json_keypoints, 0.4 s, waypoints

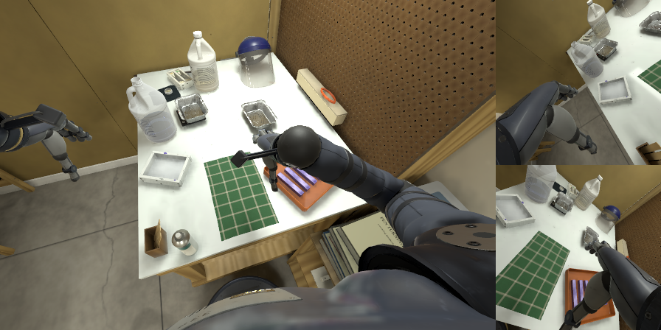R 418 -147 1141, 0 0 -100, 100 -2 0, 96, tips 14 -36 107, 21 129 107, 4 129 109, -13 130 105, -30 124 84. L 492 281 1238, 0 0 -100, -100 0 0, 96, tips 15 12 123, 21 -106 124, 4 -106 125, -12 -107 122, -28 -104 102. Base. Head -15 55. Camera 120 -18 1601, 55 -15 -82, -26 -97 0
{"right": {"points": [418.2, -146.7, 1261.1, 360.1, -145.7, 1141.2, 476.1, -147.6, 1141.0], "thumb": [14.4, -35.7, 107.0], "index": [21.1, 128.6, 107.4], "middle": [3.8, 129.4, 108.6], "ring": [-12.7, 130.3, 104.8], "little": [-30.4, 124.4, 84.2]}, "left": {"points": [492.5, 281.4, 1358.1, 434.4, 281.3, 1238.1, 550.4, 281.3, 1238.0], "thumb": [15.1, 12.0, 123.1], "index": [21.1, -105.7, 124.2], "middle": [4.0, -106.2, 125.3], "ring": [-12.5, -106.9, 121.5], "little": [-28.1, -104.4, 102.2]}, "base": [0.0, 0.0, 0.000], "head": [-0.261, 0.960]}

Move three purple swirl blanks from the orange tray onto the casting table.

{"right": {"points": [430.8, -177.4, 1246.6, 373.6, -166.8, 1126.6, 487.7, -188.0, 1126.5], "thumb": [14.9, -30.8, 110.5], "index": [21.1, 127.2, 108.8], "middle": [3.8, 128.5, 110.1], "ring": [-12.6, 125.9, 109.1], "little": [-29.4, 121.3, 88.4]}, "left": {"points": [492.0, 281.1, 1358.2, 434.1, 281.0, 1238.2, 550.1, 281.0, 1238.3]}, "base": [-0.2, 0.0, 0.000]}
